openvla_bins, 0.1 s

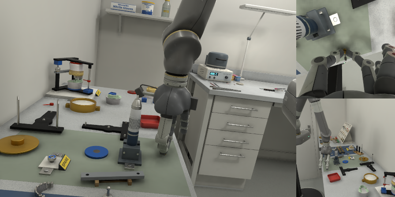R 48 128 671, -11 94 33, 33 -28 90, 4, tips 0 -17 175, 30 111 168, 0 10 178, -30 111 167. Camera 1181, 13 -96 -26

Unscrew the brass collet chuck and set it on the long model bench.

128 128 128 128 128 128 15 128 127 128 128 128 128 128 129 128 128 128 128
